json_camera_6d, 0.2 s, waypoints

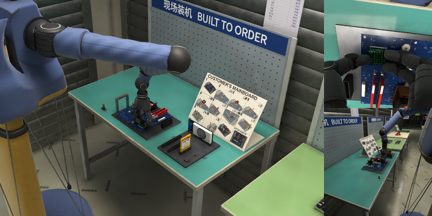R -109 87 2224, 0 84 55, -70 -39 60, 27, tips 0 -28 159, 15 22 160, -15 22 159. Base. Camera 1309, 1 -84 -54
{"arm": {"position": [-0.109, 0.087, 2.224], "rotation": [-0.714, 0.383, -0.587, -0.701, -0.394, 0.595], "gripper": 0.027, "thumb": [0.000, -0.028, 0.159], "index": [0.015, 0.022, 0.160], "middle": [-0.015, 0.022, 0.159]}, "base": [0.000, 0.000, 0.000]}

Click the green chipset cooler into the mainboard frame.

{"arm": {"position": [-0.109, 0.091, 2.226], "rotation": [-0.714, 0.383, -0.586, -0.700, -0.395, 0.595], "gripper": 0.012, "thumb": [0.000, -0.010, 0.151], "index": [0.015, 0.009, 0.154], "middle": [-0.015, 0.008, 0.153]}, "base": [0.000, 0.000, 0.000]}
